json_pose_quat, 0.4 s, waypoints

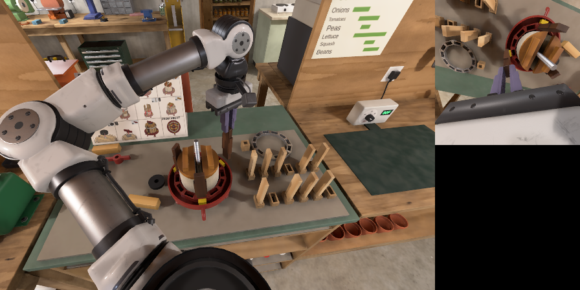R 638 -94 1136, 0 -1 -100, -50 87 -1, 11. Base. Camera 250 -11 1469, 69 -10 -72, -14 -99 0
{"arm": {"position": [0.638, -0.094, 1.136], "rotation": [0.001, -0.259, 0.966, -0.003], "gripper": 0.011}, "base": [0.000, 0.000, 0.000]}

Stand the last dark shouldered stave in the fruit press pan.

{"arm": {"position": [0.646, -0.071, 1.104], "rotation": [0.003, -0.259, 0.966, -0.001], "gripper": 0.000}}
